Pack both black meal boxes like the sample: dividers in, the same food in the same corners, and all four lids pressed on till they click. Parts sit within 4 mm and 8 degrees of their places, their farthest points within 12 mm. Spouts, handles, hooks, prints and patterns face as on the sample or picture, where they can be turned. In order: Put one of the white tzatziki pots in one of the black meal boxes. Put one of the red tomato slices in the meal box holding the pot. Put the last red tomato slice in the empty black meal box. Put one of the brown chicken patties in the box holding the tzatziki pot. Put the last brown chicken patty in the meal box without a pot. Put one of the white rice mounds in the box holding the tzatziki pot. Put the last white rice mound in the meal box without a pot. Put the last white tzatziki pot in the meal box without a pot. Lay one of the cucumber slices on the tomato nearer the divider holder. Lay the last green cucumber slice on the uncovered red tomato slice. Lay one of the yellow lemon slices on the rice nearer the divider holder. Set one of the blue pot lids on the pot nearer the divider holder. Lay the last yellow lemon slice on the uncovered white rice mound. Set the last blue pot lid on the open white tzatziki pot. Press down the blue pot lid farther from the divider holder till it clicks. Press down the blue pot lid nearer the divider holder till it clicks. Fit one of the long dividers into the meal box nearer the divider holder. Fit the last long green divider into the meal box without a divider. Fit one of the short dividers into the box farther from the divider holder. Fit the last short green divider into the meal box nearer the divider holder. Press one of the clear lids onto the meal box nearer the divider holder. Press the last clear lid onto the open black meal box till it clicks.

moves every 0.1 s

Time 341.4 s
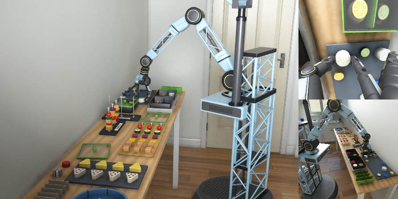C515 R486680945483598505405482527041t500452676i530618663m500516690r470616665e580532922

Ri500502498r500502499
Rt500504500i500502498r500502499
hold
hold
R500496500
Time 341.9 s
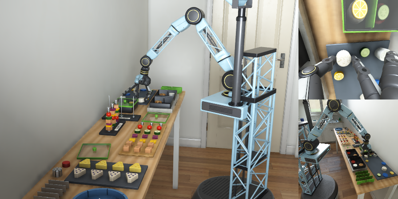C515 R486680945483598505405482527040t500453676i530614666m500517690r470617663e580532922

R500492500
R501488500
R501488500
R500492500
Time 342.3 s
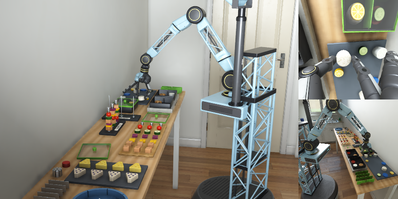C515 R487676945483598505405482527040t500454676i530614666m500517690r470617664e582530921

hold
hold
hold
R500492500
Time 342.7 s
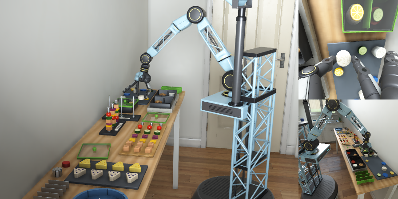C515 R486675945483598505405482527040t500454676i530614666m500517690r470617664e582530921

R502482501500499500500
R508472502500494500500
R516469503500488500500
R524478504500482500500
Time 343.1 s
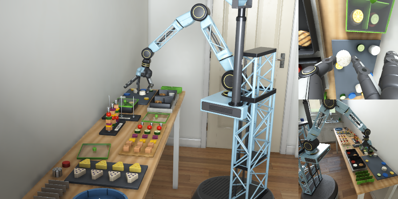C515 R490665946483598504403482518040t500454676i530614666m500517690r470617664e590525921

R530492505500477501500
R532500507500474501500
R533501507499474501500
R533501506499474500500
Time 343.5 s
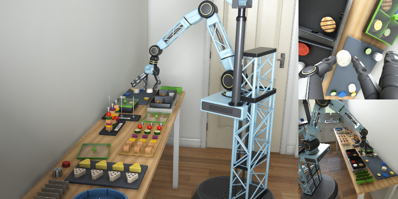C515 R503663948481598497404480482040t500454676i530614666m500517690r470617664e603522926

R533502506499474500500
R533501506499474501500
R533501507499474501500
R527505506499478500500
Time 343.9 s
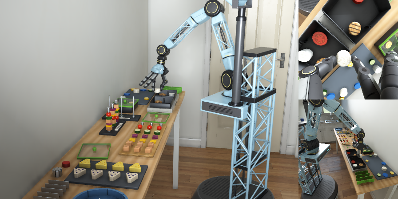C515 R518663950482598489419479446040t500454676i530614666m500517690r470617664e615521933

R518509504499485500500
R509508501500492500500
hold
R500500500500500499500
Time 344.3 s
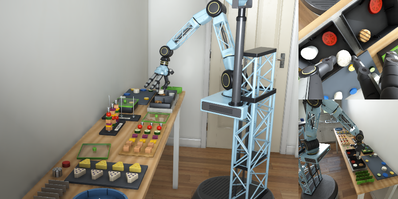C515 R523666951483598486428478434040t500454676i530614666m500517690r470617664e617522936

hold
hold
hold
hold
hold
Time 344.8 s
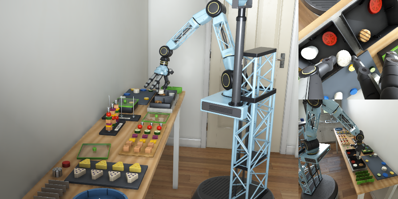C515 R523666951484598486428479434040t500454676i530614666m500517690r470617664e617522936

R501508502498498502500
R502517504497497503500
R501523504498498502500
R499523500
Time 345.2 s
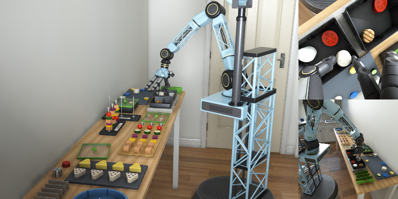C515 R523672953482597482430475433040t500454676i530614666m500517690r470617664e616525943

R499519498
R499513499
R499506499
hold
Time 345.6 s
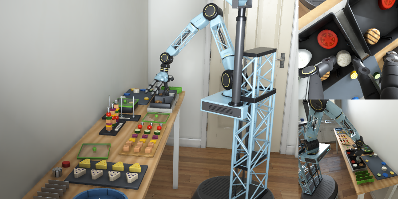C515 R522678952482597482430475433040t500454676i530614666m500517690r470617664e613528946

hold
hold
Rt500493500i500502499m500499500
Rm500499500
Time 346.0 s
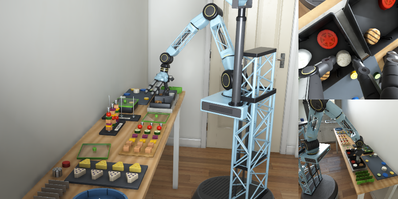C515 R522678952482597483430475433043t500451676i530615666m500517690r470617664e613528946

Rt500493500m500499500
Rt500493500i500502499m500501500
Rt500492500m500501500
Ri500502499
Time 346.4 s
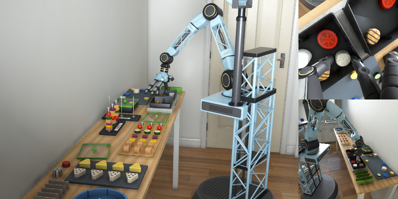C515 R522678952482597483430475433051t500443676i530616665m500517690r470617664e613528946

hold
Rt500495500
Rt500495500i500503498
Rt500494500i500504497
Rt500495500
hold
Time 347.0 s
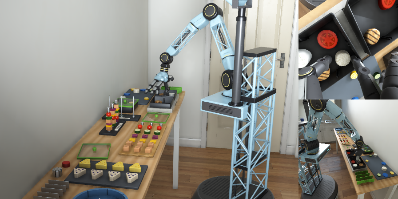C515 R522678952482597483430475433057t500437676i530621661m500518690r470617664e613528946

R500499500t500498500i500505495r500509492
R500490499t500501499i500505495
R498479500t500503500
R493467507500499500500
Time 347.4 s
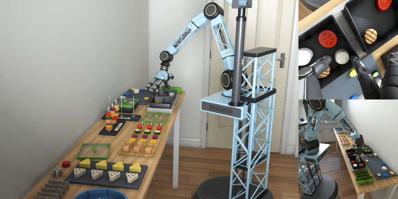C515 R522674952482597483430475433057t500437676i530622659m500518690r470623658e615526943

R486463518500497500500r500503497
R474475533500496500500m500501500
R465492545501495499500
R460502551501494498500
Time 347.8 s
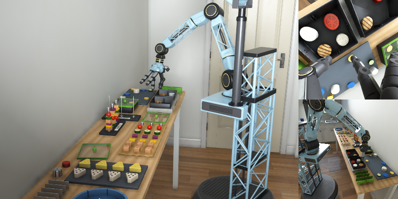C515 R512663965484597482434476429055t500439676i530622659m500517690r470624658e613529947

R460502550502493498500
R460501550502493499500
R460502551502494500500
R460503551502494500500
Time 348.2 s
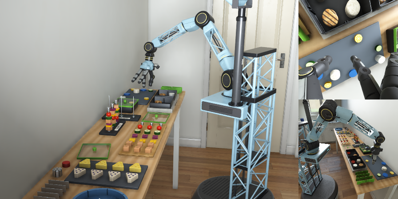C515 R494664987488598482441479422055t500439676i530622659m500517690r470624658e600544961

R461503549503494499500
R463506546503494499500
R467511540502495500500
R479517526502497500500e481533513
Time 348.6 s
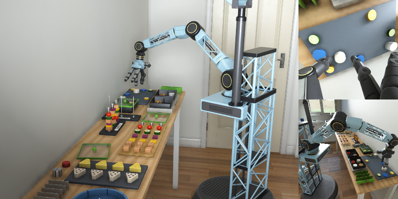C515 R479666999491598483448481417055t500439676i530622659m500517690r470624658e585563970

R491519511e491518508
R498512503
R499504500501500501500
hold
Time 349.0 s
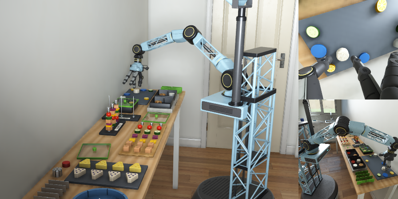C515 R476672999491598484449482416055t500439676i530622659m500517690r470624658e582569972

hold
hold
hold
hold
R499509500501500500500i500502498r500502498
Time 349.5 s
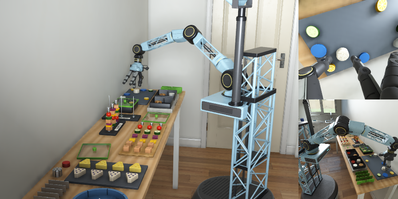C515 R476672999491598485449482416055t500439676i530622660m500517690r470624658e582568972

R497519499502500499500
R497521499i500502498
R499516499i500502498r500502498
R501509499i500502498
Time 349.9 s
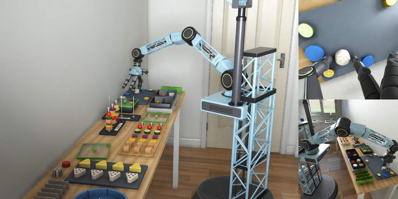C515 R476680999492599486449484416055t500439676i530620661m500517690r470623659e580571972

Ri500502498r500502498
Ri500502498r500502498
Ri500502498r500502498
Rt500508500i500502498r500502498
R500500500i500502498r500502498
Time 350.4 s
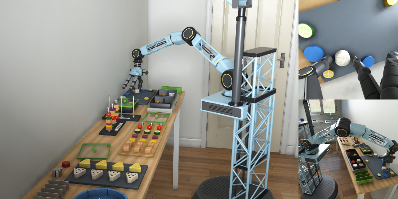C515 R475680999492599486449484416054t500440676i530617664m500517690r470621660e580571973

Rt500508500i500502498r500502498
Rt500508500i500502498r500502498
Rt500508500i500502499r500502498
Rt500507500i500502499r500502498
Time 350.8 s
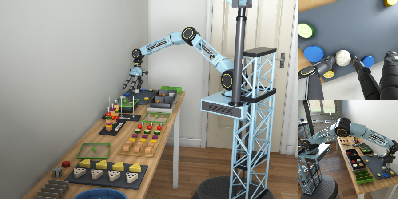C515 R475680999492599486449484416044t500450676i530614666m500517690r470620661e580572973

Rt500506500r500502498
Rt500507500i500502499r500502498
Rt500508499r500502498
Rt500508499r500502498
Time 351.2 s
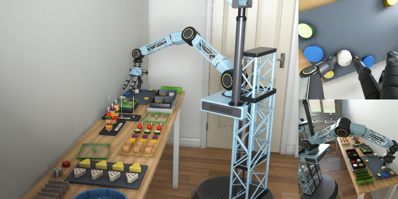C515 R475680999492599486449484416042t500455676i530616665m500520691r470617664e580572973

Ri500503498r500502498
Rt500504499i500504497r500502498
Rt500502500r500502499
R500499500
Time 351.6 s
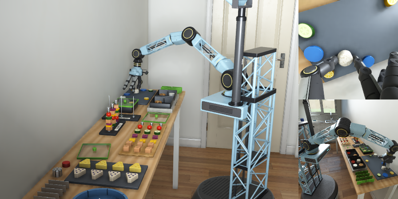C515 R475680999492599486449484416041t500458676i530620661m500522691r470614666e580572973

R500496500
R500492500
R500488500
R500488500
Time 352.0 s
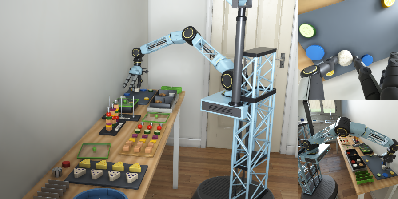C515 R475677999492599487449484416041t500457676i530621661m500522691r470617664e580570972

R500492500
hold
hold
hold
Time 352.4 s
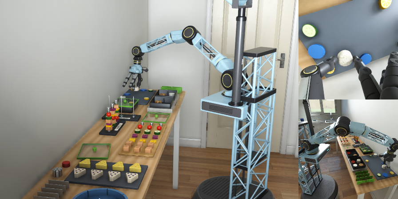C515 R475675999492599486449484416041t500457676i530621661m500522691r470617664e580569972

R500492500
R501483499
R503472493500501500500
R507468484
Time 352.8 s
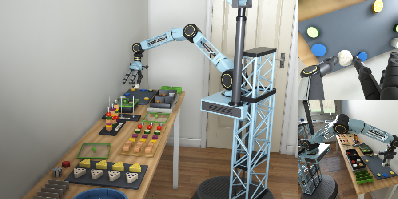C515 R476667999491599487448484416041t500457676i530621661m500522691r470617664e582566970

R512478466499502500500
R518491450499504500500
R521498442499504500500
R521499441499504500500
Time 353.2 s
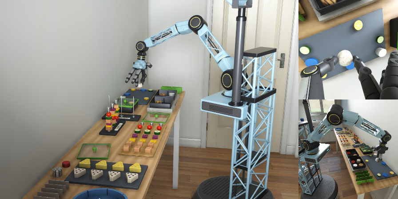C515 R484663985490599486444483419041t500457676i530621661m500522691r470617664e590550961

R521500442499504500500
R521500442499503500500
R521500442499503500500
R521500443498504500500
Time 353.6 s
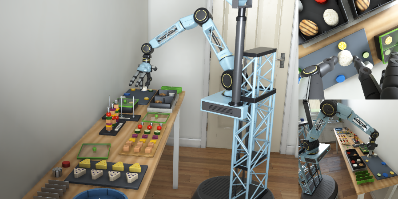C515 R493663960489598487439483422041t500457676i530621661m500522691r470617664e597536949

R520500443498504500500
R521500442499504500500
R521500442499503500500
R521500442499503500500
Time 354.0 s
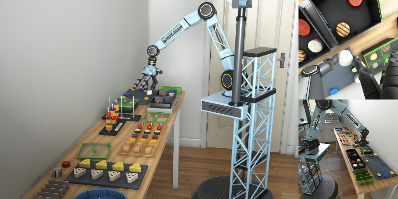C515 R503663935487598487435481426041t500457676i530621661m500522691r470617664e602526935

R520500443499504500500
R520500442498504500500
R519500445498503500500
R518501453499503500500
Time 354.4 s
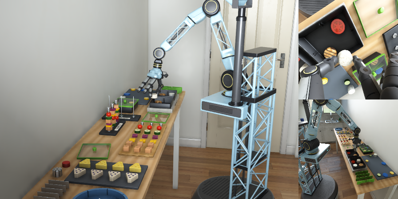C515 R512664910486598486431480431041t500457676i530621661m500522691r470617664e607518922

R513505466
R507508479499501500500
R502506491
hold
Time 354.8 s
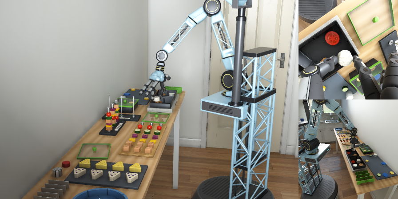C515 R514666902485598486429480432041t500457676i530621661m500522691r470617664e607517917

hold
hold
hold
hold
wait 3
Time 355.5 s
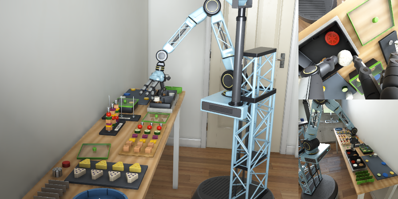C515 R514666902485598486430479432041t500457676i530621661m500522691r470617664e607517917

R501509502499500501500
R501519503498500502500
R500524502498500502500
R499523500
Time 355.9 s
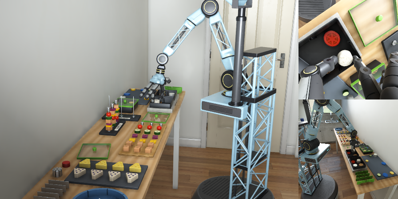C515 R515673903484597483430477432041t500457676i530621661m500522691r470617664e604520922

R499518499
R499513499
R500506499
hold
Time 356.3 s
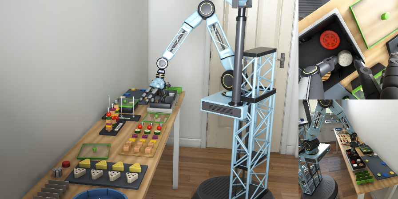C515 R514679902483597483430476432041t500458676i530621661m500522691r470617664e599522924

hold
hold
R500500500t500492501i500502499m500499500r500502498
Rm500499500
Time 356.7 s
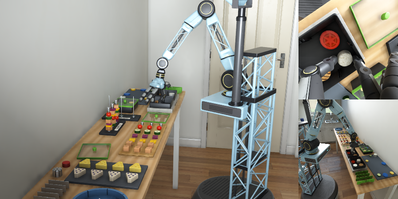C515 R514679902483597483430476432044t500454676i530621660m500522691r470618663e599522924

Rt500492501m500499500r500503497
Rt500492500m500501500r500505496
Rm500501500
Rt500494499r500504496
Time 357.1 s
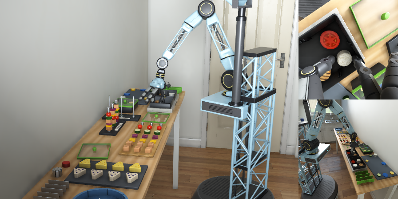C515 R514679902483597484430477432051t500447677i530621660m500522691r470623659e599522924

Rt500495499r500502498
Rt500495499r500503497
Rt500495499r500502498
Rt500495499
hold
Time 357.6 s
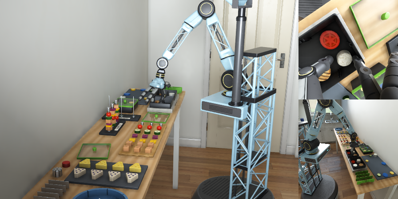C515 R514679902483597484430477432058t500441675i530621660m500522691r470625656e599522923

Rt500499500r500500501
R500499500t500502501i500505495r500501500
R499489500t500504502
R498477500t500504501
R493464505500499500500t500501500
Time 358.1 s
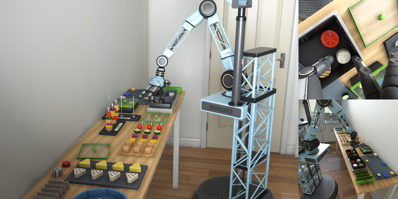C515 R514674902483597484430476432055t500444676i530622659m500522691r470625657e602520922

R483459513501497500500
R468473525502494500500
R454491536502491500500
R447501542502489500500e468528538
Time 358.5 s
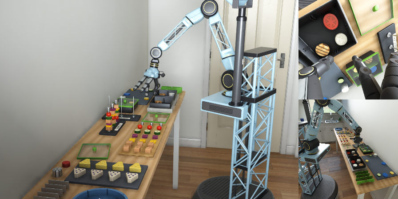C515 R501662912484598485436478426055t500444676i530622659m500522691r470624657e602522926

R448502542502490501500
R450501540503490502500
R448502540503490502500
R448502541503490502500
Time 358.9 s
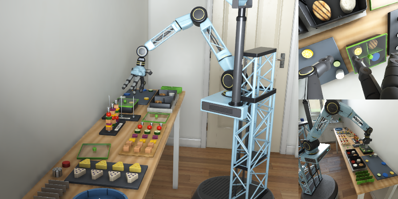C515 R478663930486598485449480416055t500443676i530622659m500522691r470624657e587536940

R450503541503490502500
R453506538503491502500
R458512532503492502500
R474518520502495502500
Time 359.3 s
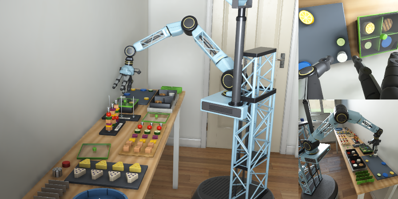C515 R458666947487598486462482409055t500443676i530622659m500522691r470624657e573552949

R489520508
R498512502
R499504500
hold
